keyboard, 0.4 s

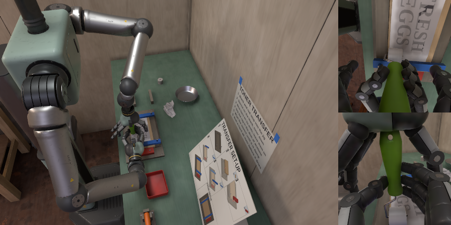R -207 986 760, -17 -5 98, 99 0 17, 15, tips 0 -17 144, 23 16 146, 0 16 146, -23 17 146. L -209 996 764, 0 100 -1, 98 0 21, 120, tips 0 69 145, 23 -101 131, 0 -68 147, -23 -102 129. Base. Camera 1108, -2 74 67, 100 2 0

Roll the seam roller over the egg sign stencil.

R> a8 w39 e1 x15 L> a8 w39 e1
